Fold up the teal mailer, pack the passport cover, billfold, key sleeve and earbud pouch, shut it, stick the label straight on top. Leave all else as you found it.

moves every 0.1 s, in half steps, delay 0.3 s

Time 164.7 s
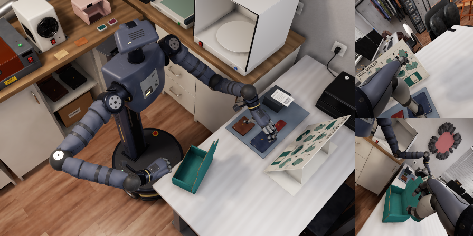C555 R483843416531591528569458559017t515524625i515569625m506543575r490540566l478539559e379804408 L597851467501599487433510573096t515536607i521370607m504370608r488369605l469375583e551851550

L513518509502464502500
L513518509502464502500
L515518509504464500500
L513518507504464502500e501494488
L513518507502464502500e509488493
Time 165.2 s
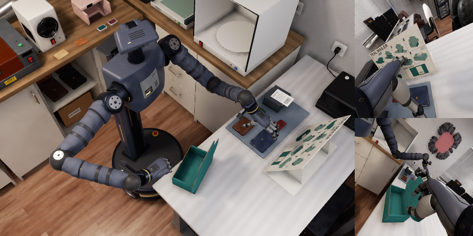C555 R483843416531591528569458559017t515524625i515569625m506543575r490540566l478539559e379804408 L601856470502599489412507546096t515536607i521370607m504370608r488369605l469375583e548853548

L515518509502464502500e507488491
L515518509502464502500e509484491
L513518509504464502500e509482489
L515518511504464502500e504486482
L513518507502464502500
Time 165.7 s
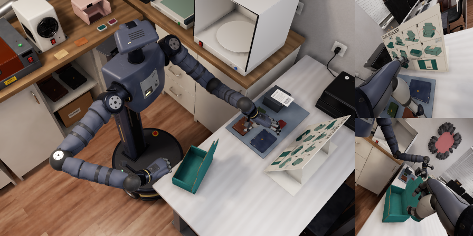C555 R483843416531591528569458559017t515524625i515569625m506543575r490540566l478539559e379804408 L605861473503600493401504513096t515536607i521370607m504370608r488369605l469375583e548851545

L515520509502464502500
L517522512502464502500
L519526514502464502500
L519530514504464502500
L519530514504464502500
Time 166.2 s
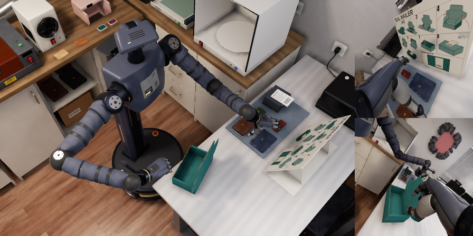C555 R483843416531591528569458559017t515524625i515569625m506543575r490540566l478539559e379804408 L609867475503600496402502478096t515536607i521370607m504370608r488369605l469375583e548848539

L515530511502464502500
L513532513502464502500
L513532513502466502500
L513532515502478500500
L511534515500490500500
